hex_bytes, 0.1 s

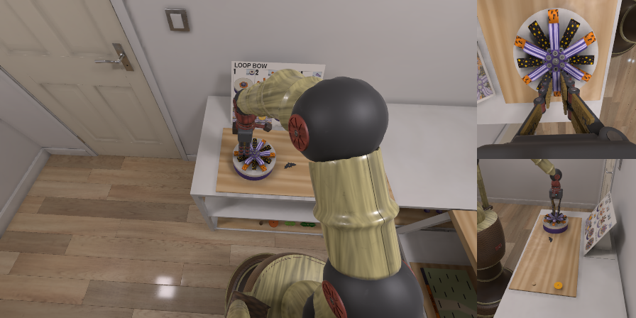R 26 744 479, 0 100 0, -6 0 -100, 17. Base. Camera 851, 0 86 51, 100 0 0

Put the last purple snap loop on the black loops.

800800800800800800C1A800800800
